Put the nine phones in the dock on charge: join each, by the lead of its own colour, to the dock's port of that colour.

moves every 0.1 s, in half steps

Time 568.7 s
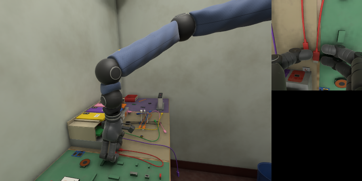C513 R473597375493599515473512405018t500479658i515519660m485520660e557466421

R501502498t500503501i500496501m500496500
Rt500504501m500495500
Ri500495500m500495500
Rt500503501i500495500m500495500
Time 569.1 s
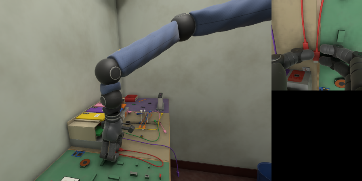C513 R473597375493599515473512405010t500483658i515515660m485515660e557466420

Rt500498501i500495500m500495500
Ri500495500m500500499
Ri500495500m500500499
Ri500495500
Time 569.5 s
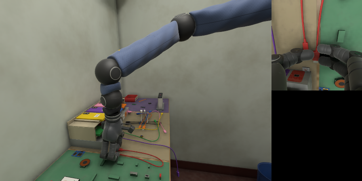C513 R473598375493599515473513405007t500483658i515509660m485515660e557466420

R503500499t500502499i500499499m500497499
hold
R503498499t500504499i500499498m500496499
R503484499
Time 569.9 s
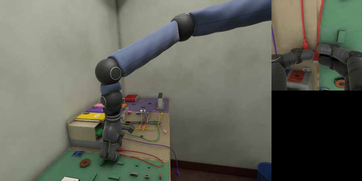C513 R473597375493599515473512405006t500483658i515509659m485514660e557466421

R501468498t500504499i500498499m500495499e499480502
R501460498t500505498i500497499m500494498
R502462496t500505498i500497499m500493497
R501476498t500505498m500492496
